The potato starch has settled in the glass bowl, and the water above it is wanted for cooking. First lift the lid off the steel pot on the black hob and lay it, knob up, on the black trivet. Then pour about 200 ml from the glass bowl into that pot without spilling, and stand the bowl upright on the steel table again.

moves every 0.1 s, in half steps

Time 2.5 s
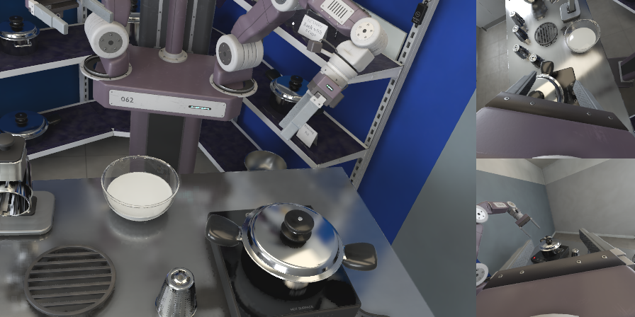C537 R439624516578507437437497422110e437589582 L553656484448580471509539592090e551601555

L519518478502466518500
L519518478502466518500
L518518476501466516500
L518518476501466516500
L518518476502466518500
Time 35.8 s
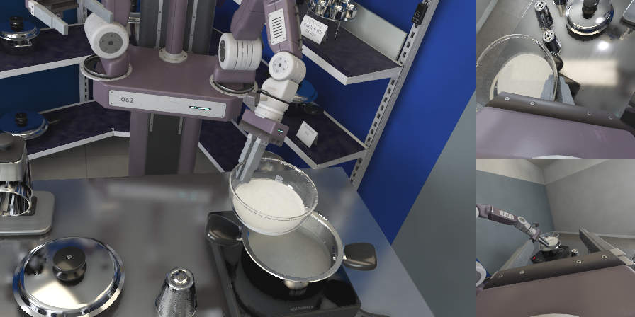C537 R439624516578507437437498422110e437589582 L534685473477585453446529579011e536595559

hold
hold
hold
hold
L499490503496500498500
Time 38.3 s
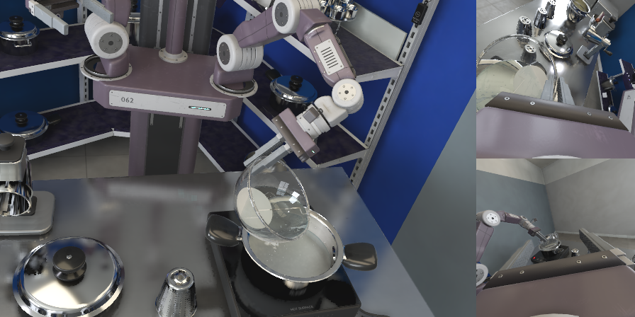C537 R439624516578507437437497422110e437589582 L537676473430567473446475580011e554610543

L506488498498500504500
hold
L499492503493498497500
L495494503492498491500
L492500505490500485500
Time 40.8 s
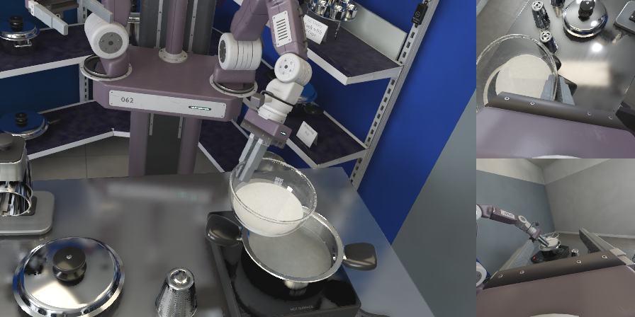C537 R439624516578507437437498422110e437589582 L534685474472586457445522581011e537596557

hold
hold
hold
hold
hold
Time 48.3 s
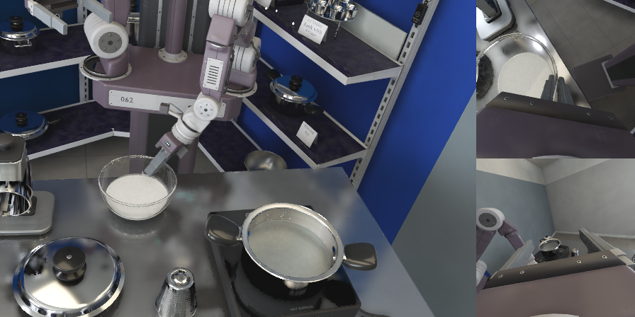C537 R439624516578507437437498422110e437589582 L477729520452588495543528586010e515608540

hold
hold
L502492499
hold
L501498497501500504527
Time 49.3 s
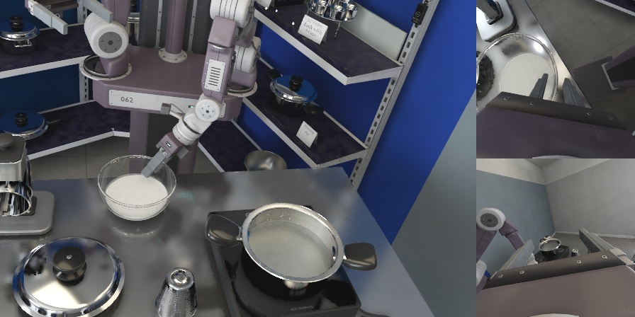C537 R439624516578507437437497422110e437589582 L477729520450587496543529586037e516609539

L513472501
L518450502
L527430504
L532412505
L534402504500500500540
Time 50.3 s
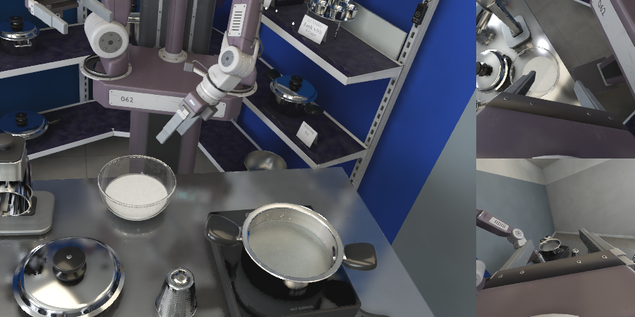C537 R439624516578507437437497422110e437589582 L489696521450586495543530585108e527592568

hold
hold
hold
hold
hold
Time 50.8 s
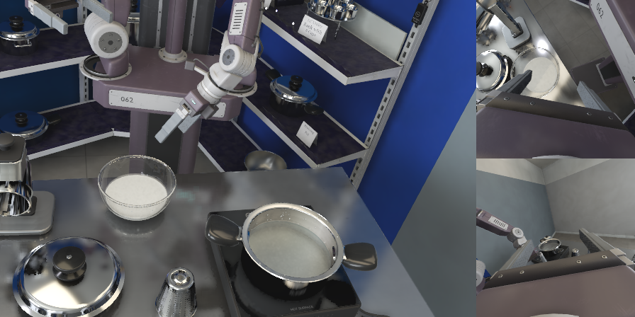C537 R439624516578507437437497422110e437589582 L489695521450586496543529586110e527591569

hold
hold
L502502499
hold
L502502499
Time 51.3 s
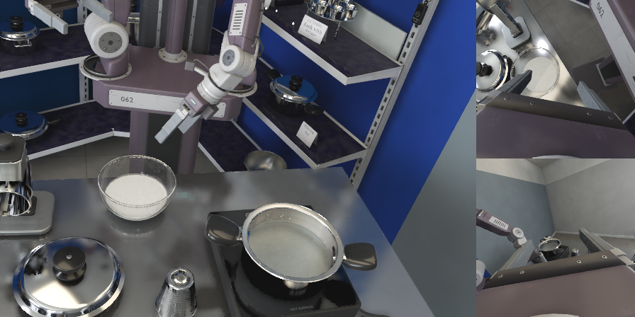C537 R439624516578507437437497422110e437589582 L489696521450586496543529586110e527592568

hold
hold
hold
hold
hold
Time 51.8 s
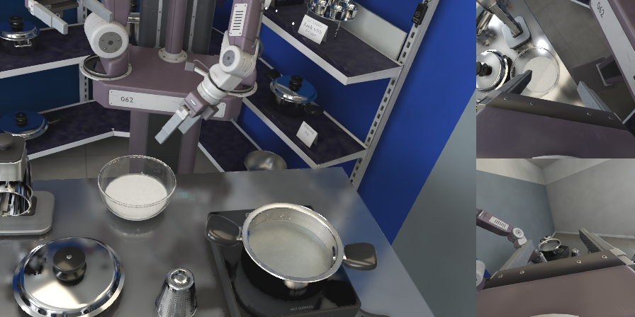C537 R439624516578507437437497422110e437589582 L489696521450586496543529586110e527592568

hold
hold
hold
hold
hold
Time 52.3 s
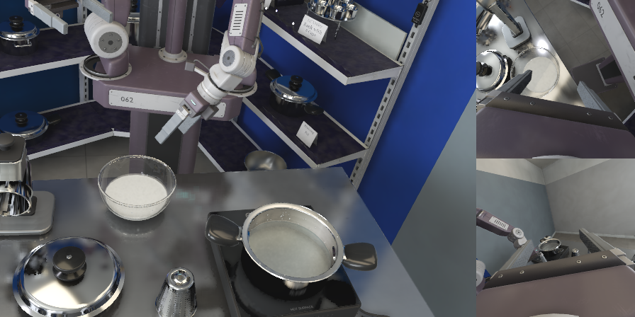C537 R439624516578507437437497422110e437589582 L489696521450586496543529586110e527592568

hold
hold
hold
hold
hold
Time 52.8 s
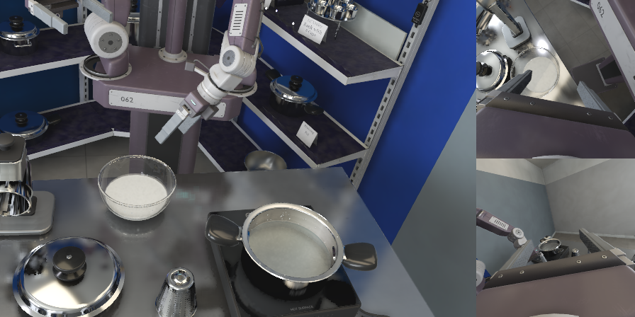C537 R439624516578507437437497422110e437589582 L489696521450586496543529586110e527592568

hold
hold
hold
hold
hold
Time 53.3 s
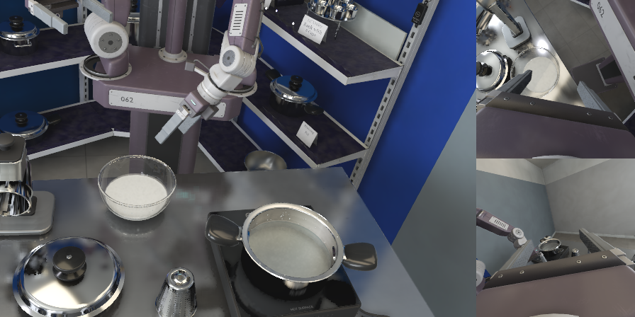C537 R439624516578507437437497422110e437589582 L489696521450586496543529586110e527592568

hold
hold
hold
hold
hold
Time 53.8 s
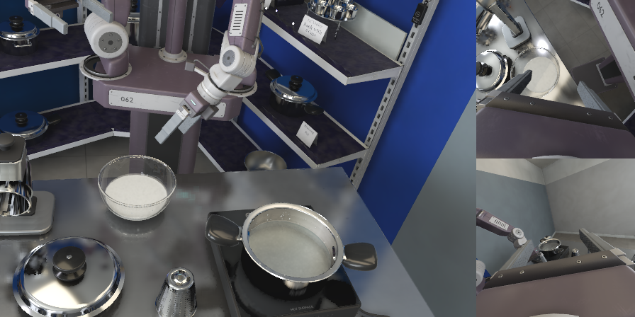C537 R439624516578507437437497422110e437589582 L489696521450586496543529586110e527592568

hold
hold
hold
hold
hold
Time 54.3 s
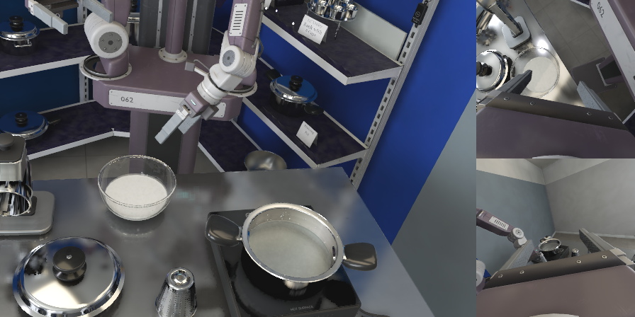C537 R439624516578507437437497422110e437589582 L489696521450586496543529586110e527592568

hold
hold
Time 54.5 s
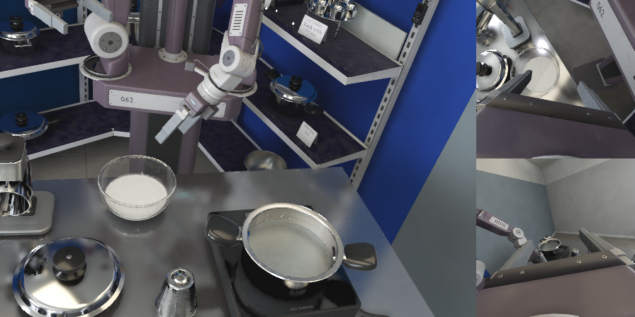C537 R439624516578507437437497422110e437589582 L489696521450586496543529586110e527592568

hold
hold
hold
hold
hold
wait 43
done
